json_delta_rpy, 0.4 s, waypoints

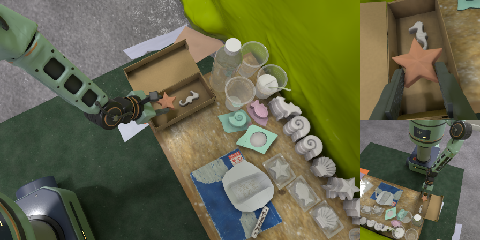R 564 185 75, 71 1 -71, 2 -100 0, 38. Camera 463 -105 903, 14 25 -96, 88 -48 0

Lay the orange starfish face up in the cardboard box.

{"arm": {"position": {"x": -0.7, "y": -0.3, "z": -9.6}, "rotation": {"roll": 0.1, "pitch": 0.0, "yaw": -0.6}, "grip": 0.36}}
